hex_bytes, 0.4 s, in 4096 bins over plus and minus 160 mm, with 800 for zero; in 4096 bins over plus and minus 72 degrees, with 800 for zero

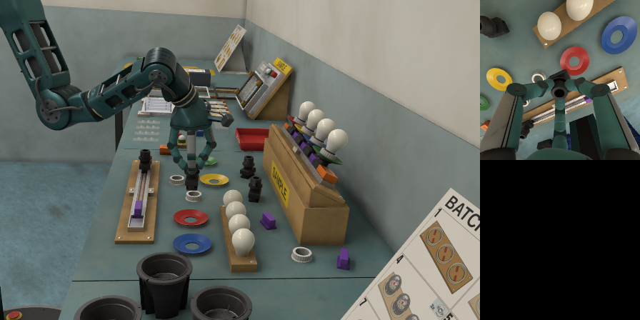R -83 399 1031, 6 100 1, -81 5 -58, 22, tips 0 -20 152, 16 9 151, -17 10 151. Base. Camera 1318, 2 34 94, 100 -7 0

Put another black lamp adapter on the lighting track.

8A0D4A82184081E7DEF40800800800800800800800800800800800800
